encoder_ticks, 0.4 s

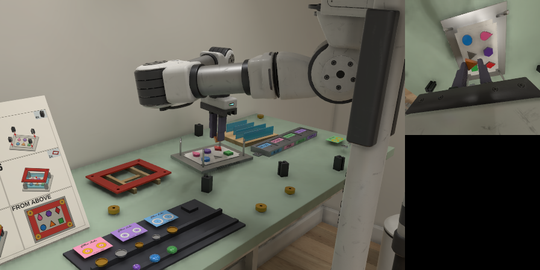R joints -26 80 91 102 100 91 24, 695 -218 84, 0 0 -100, 99 -17 0, 24. Torso joints 688. Base. Camera -99 740 499, 63 -71 -32, -74 -67 3
1752,2955,3079,3211,3190,3087,2318,24,688,0,0,2048

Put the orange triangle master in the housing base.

1756,2916,3112,3189,3235,3059,2327,16,688,0,0,2048
